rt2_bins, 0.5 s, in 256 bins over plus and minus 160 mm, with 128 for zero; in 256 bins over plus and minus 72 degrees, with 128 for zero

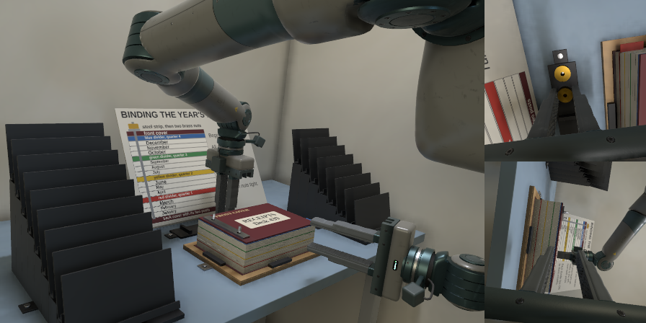R 335 25 94, 93 37 -1, 1 0 100, 40. L 649 29 19, 0 0 -100, -99 -15 0, 25. Base. Camera -177 580 383, 80 -57 -21, -56 -82 10

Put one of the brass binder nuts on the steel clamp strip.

0 128 128 128 128 128 128 175 125 130 145 127 127 131 255 128 128 128
